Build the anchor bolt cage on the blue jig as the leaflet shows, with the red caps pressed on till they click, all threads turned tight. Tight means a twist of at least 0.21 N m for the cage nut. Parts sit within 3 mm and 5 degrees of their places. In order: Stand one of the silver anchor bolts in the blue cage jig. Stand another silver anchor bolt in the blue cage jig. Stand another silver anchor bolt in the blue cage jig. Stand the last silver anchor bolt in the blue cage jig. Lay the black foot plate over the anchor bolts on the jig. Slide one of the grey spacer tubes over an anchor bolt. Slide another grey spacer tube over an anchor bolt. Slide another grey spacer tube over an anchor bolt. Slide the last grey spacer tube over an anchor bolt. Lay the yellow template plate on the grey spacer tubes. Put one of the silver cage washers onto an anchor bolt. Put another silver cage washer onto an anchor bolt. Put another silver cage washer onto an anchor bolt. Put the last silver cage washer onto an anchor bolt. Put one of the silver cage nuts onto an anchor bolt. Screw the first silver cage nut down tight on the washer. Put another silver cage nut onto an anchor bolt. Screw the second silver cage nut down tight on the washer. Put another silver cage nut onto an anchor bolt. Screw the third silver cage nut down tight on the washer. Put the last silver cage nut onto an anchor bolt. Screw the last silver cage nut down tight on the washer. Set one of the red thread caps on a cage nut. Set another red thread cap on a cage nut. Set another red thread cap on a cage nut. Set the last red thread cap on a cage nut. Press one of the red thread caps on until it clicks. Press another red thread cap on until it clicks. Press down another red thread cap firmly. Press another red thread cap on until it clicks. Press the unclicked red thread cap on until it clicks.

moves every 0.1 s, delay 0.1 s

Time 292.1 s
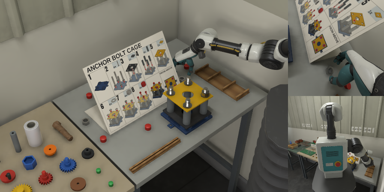C541 R539793634500600499401500517049t515515624i524578625m507579625r490540566l478539560e623731579

R500511499
R500515498
R500515498501500500500
R501513498
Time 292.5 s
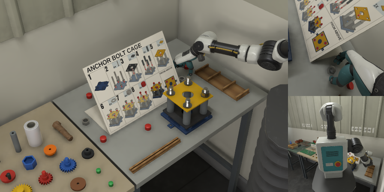C541 R539798634500600499402500518049t515515624i524578625m507579625r490540566l478539560e621731578

R500509498
R500503499
hold
R501499499
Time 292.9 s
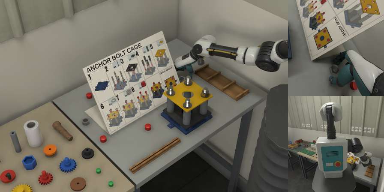C541 R539802633500600500402500518049t515515624i524578625m507579625r490540566l478539560e619732577

hold
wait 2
Rt502514501i498491501m497490501
hold
Ri497491501m498489500
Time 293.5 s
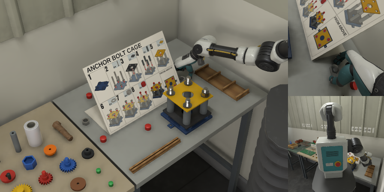C541 R539802633500600500402500518044t515518624i523577626m506576625r490540566l478539560e619732577

Ri497489499m500492499
Rt500503499i498488498m500493499
Rt500504499i499485497m501491499
Rt500508497m501491498
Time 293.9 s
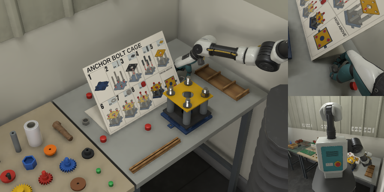C541 R539801633500600500402500518025t517525625i520566626m504564626r490540566l478539560e619732577

Rt500512496i500489497m501492498
Rt501517495m500495498
Rt501523494m500498497
Rt501527493m500500497
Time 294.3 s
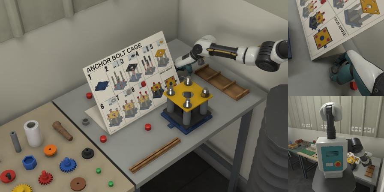C541 R539802634500600500402500518024t516523624i520563626m504561626r490540566l478539560e619732577

hold
Rt498505500m500500501
R500495499t498505500m500498502
R500489499t499507499m500496502
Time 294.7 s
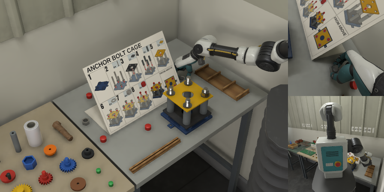C541 R540801633500600500402500518024t515527625i520566626m504565625r490540566l478539560e619732577

R500487499t501513498m500496501
Rt503518496m501496499
Rt504523494m501497497
hold
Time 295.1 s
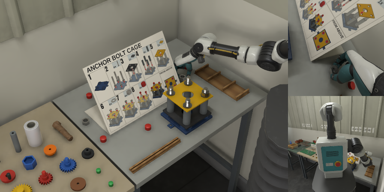C541 R539799633500600500402500518024t513524625i520564626m504563627r490540566l478539560e621732578

hold
hold
B500501499
B503509491
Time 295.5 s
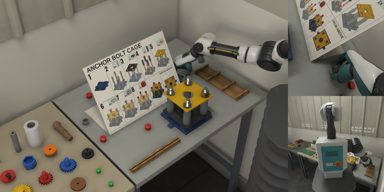C541 R539799633500600500402500518024t514527625i520566626m504565626r490540566l478539560e621732578

B507522477
B510532467
B509532468
B505521480
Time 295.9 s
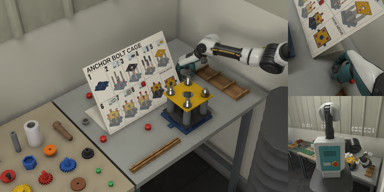C541 R545799631500600500403500525024t514527625i520566626m504565626r490540566l478539560e622732568

hold
hold
hold
hold
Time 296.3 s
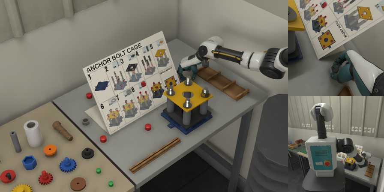C541 R546799630500600500404500527024t514527625i520566626m504565626r490540566l478539560e622732567

hold
hold
hold
hold
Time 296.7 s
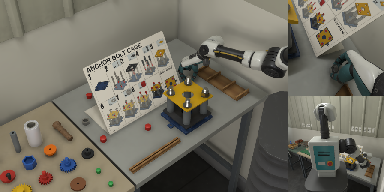C541 R546799630500600500404500527024t514527625i520566626m504565626r490540566l478539560e622732567

hold
hold
hold
hold
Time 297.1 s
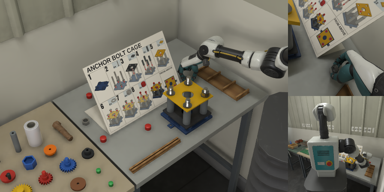C541 R546799630500600500404500527024t514527625i520566626m504565626r490540566l478539560e622732567

hold
hold
hold
hold
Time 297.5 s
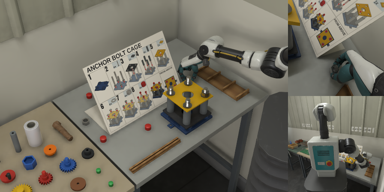C541 R546799630500600500404500527024t514527625i520566626m504565626r490540566l478539560e622732567

R500488496
R500476493500499500500
R500461490500498500500
R499451488500498500500
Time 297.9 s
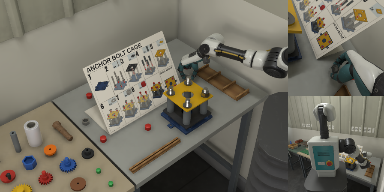C541 R546792628500600500403500526024t514527625i520566626m504565626r490540566l478539560e627732568

R499443486500498500500
R498439484500497500500
R498437484500497500500
R498437484500497500500
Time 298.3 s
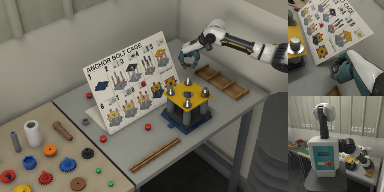C541 R545769623500600501403500522024t514527625i520566626m504565626r490540566l478539560e635729573

R497438481499497500500
R496441477499497500500
R492451466
R490463456500498500500
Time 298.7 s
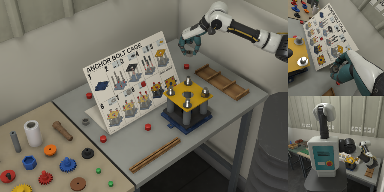C541 R544750616500600500402500519024t514527625i520566626m504565626r490540566l478539560e637724577

R492485447500497500500
R496504447500497500500
R499523456499497499500
R500532469
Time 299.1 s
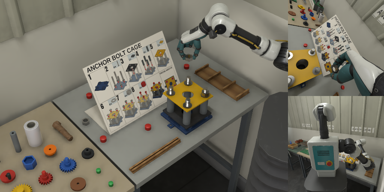C541 R542747595500600500401500516024t514527625i520566626m504565626r490540566l478539560e635732569

R499532480500498500500
R499525487
R499514493500499500500
R499506497
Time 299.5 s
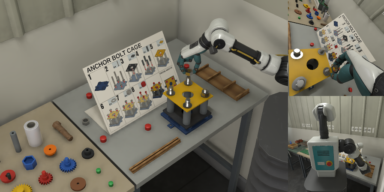C541 R542757590500600500401500514024t514527625i520566626m504565626r490540566l478539560e635738561

R500502498
R500501499
hold
hold
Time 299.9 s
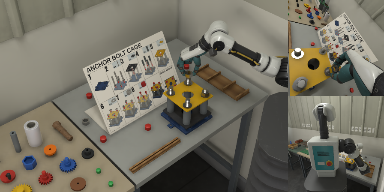C541 R542759590500600500401500514024t514527625i520566626m504565626r490540566l478539560e635739560

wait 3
R500499499
hold
hold
R499501498499500499500
R499503498
R499505498499500499500
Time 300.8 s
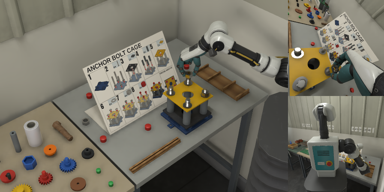C541 R542760590501600499401501514024t514527625i520566626m504565626r490540566l478539560e635739560

R500507498
R500509498
R500511499
R500510499
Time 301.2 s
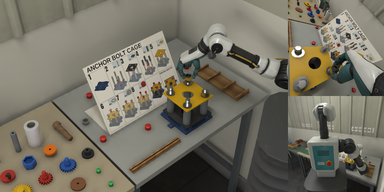C541 R542763589501600498401502514024t514527625i520566626m504565626r490540566l478539560e634740558

R500509499500501500500
R500505499500508500500
R500502498500517499500t500503499m500498499
R500502498500533499500t501505499m499497499
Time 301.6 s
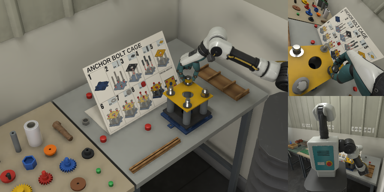C541 R542766589501600498403501523024t513526625i520566626m504565626r490540566l478539560e634742554

R500502499501547499500t502507498m499495498
R501502499501557498500t503512497m499494497
R501501498501561498500t504516495m500495497
R501501498501562498500t505520494m501496498
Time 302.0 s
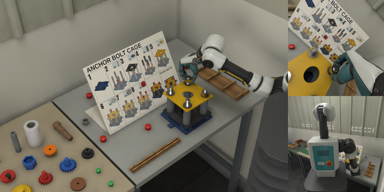C541 R541766590501600498439502579023t513525624i520564626m503562624r490540566l478539560e621748536

R501501498501561498500
R500500498501559498500
R500500498501556498500
R499500498501540499500
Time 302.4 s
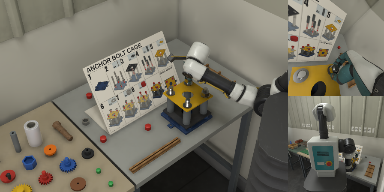C541 R542766590501600498503502600023t514526624i520566626m503563624r490540566l478539560e608746528

R500500498501522499500
hold
hold
hold
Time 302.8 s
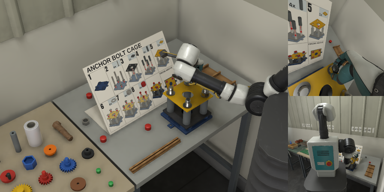C541 R542766589501600499530501595023t514527624i520566626m503563624r490540566l478539560e600742527

Rt500501500i500493498m500500501
Rt499500500i500499500m500500501
Rt500498500i500502500m500502500
Rt500497500i499504500m500504499
Rt501492500i499511499m500509499
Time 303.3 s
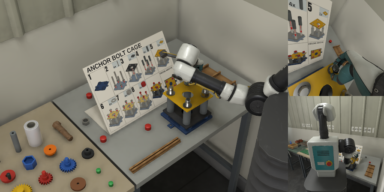C541 R542767589502600498530501595027t514524624i520568627m503565625r490540566l478539560e600742527

Rt501480500i501522498m501524499
Rt501479500i502522499m502524500
Ri503514500m502516501
Rt500494500i502504500
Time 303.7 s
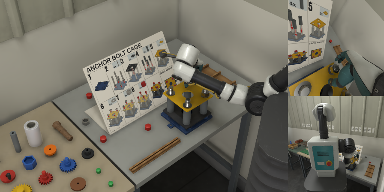C541 R541767589502600498530501595071t515505624i521591625m505590625r490540566l478539560e600742527

R500498499i502500500m501501500
hold
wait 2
R502496504501500501500
R505495508502500501500
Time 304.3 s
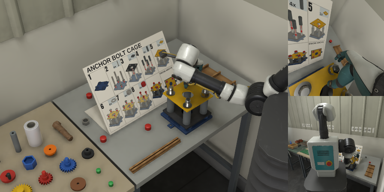C541 R541767590501600499530501595076t515501624i524592625m506592625r490540566l478539560e600742527

R506496512
R505498513501500501500
R498499517
R492498519
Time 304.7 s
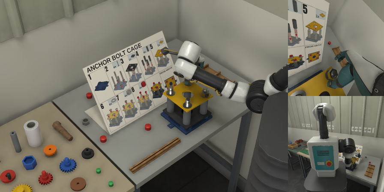C541 R543766595500600500530500595076t515501624i524592625m506592625r490540566l478539560e601742530

R494498521
R502498522
R513499518t501507501
R522499509t499508501
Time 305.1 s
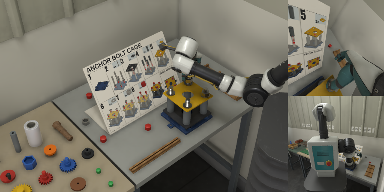C541 R541766602500600500531500595081t518496624i524592625m506592625r490540566l478539560e600740537

R525499496t496508501
R521499485t492505500
R511499477t489499499
R499500473t491493499
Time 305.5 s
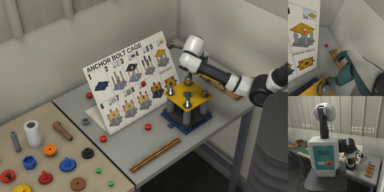C541 R549766601500600500531500595066t515512625i524592625m506592625r490540566l478539560e607743537

R486500478t495490499
R479500488t500489499
R478500502t503491499
R481500512t506495500
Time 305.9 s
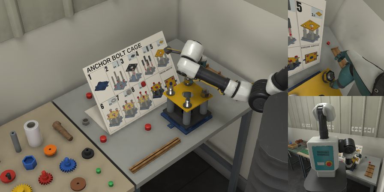C541 R543766596500600500530500595078t507499623i524592625m506592625r490540566l478539560e602742532

R491499519t508498501
R502499521t508502501
R514499517t504504501
R522499509t500507501
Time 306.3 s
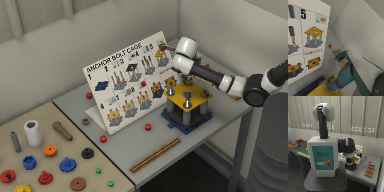C541 R542767603500600500531500595082t520495624i524592625m506592625r490540566l478539560e601740538

R525499496t497507501
R522499485500500499500t492507500
R512500476t490501500
R501501473t487494499
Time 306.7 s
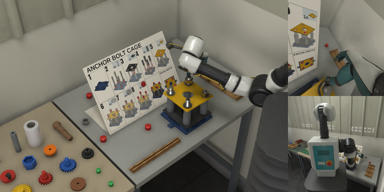C541 R549766603499600501532500595065t524512625i524592625m506592625r490540566l478539560e606742538

R487501476t490487499
R478501485t496484499
R476500500t501487499
R481500512t504493500
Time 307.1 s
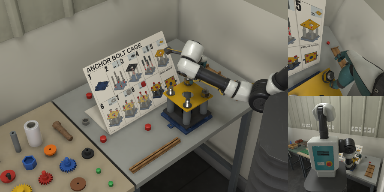C541 R545767595500600500531500595077t508500623i524592625m506592625r490540566l478539560e604743532

R492500520t505500500
R503499521t505504501
R515498516t504507501
R522498508t500508501
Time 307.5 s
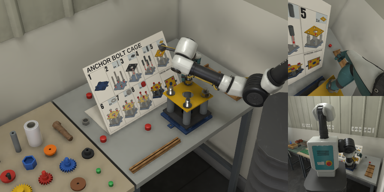C541 R542767603500600500531500595081t519496624i524592625m506592625r490540566l478539560e601740538

R524499495t497508501
R521499485t492506501
R512500476t489500500
R500501473t488493499
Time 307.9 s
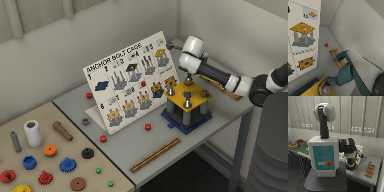C541 R549767603500600500532500595066t520512625i524592625m506592625r490540566l478539560e606742538

R487501477t493489499
R480500486t499488499
R483500492t503490499
R490499495t506494500
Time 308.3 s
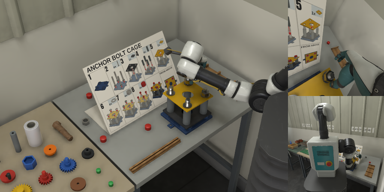C541 R545767595500600500531500595076t507501624i524592625m506592625r490540566l478539560e604743532

R498499496t505499500
Rt504502500
Rt502503500
Rt501502501
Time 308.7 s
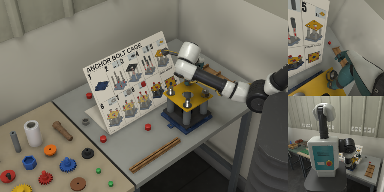C541 R543768595500600500531500595078t514499624i524592625m506592625r490540566l478539560e602742531

hold
hold
R495499508
R491500516
R494499523
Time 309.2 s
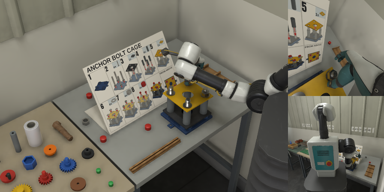C541 R543768595500600500531500595077t515501625i524592625m506592625r490540566l478539560e601742531

R503499523t501504500
R514499517t501507500
R522498509t498508500
R524498496t495507500
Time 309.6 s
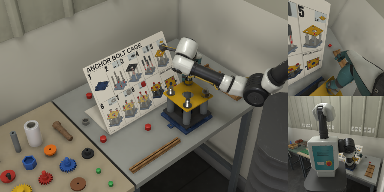C541 R542768603500600500531500595080t519498624i524592625m506592625r490540566l478539560e601740538

R521499485t491504500
R511500477t489498500
R500500474t491493500
R487500479t496490500
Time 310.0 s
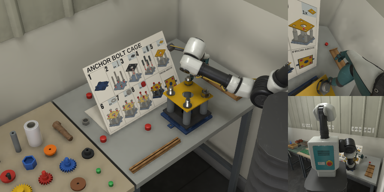C541 R550768600500600500531500595067t512510624i524592625m506592625r490540566l478539560e607744534

R479500488t501490499
R477499502t503493499
R482499512t505496500
R492499520t505500501
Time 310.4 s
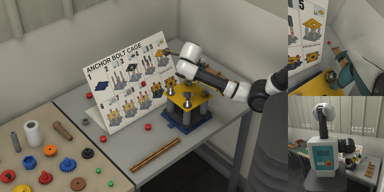C541 R543768596500600500531500595079t510498623i524592625m506592625r490540566l478539560e602742532

R504499521t504502501
R515499516t503506501
R522498508t500508501
R524499496t496509501
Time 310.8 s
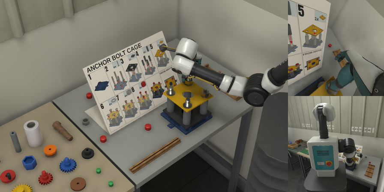C541 R543769604500600500531500595082t521495624i524592625m506592625r490540566l478539560e603741539

R521499485t491507500
R512500477t489501500
R501501473t487494499
R488501477t492490499
